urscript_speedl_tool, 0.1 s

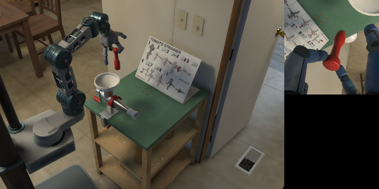R -149 894 1415, 23 90 37, -83 -1 56, 29, tips 0 -24 156, 97 0 156, 0 24 157, -98 0 155. Base. Camera 2031, 0 66 75, 100 0 0

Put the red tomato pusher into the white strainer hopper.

speedl(in_tool([0.120, -0.086, -0.188, 0.09, 0.05, 0.16]), a=5)
rq_move(232)
set_thumb([0.000, 0.000, 0.000])
set_index([0.000, 0.000, 0.000])
set_middle([0.000, 0.000, 0.000])
set_ring([0.000, 0.000, 0.000])
set_base([0.000, 0.000, 0.00])
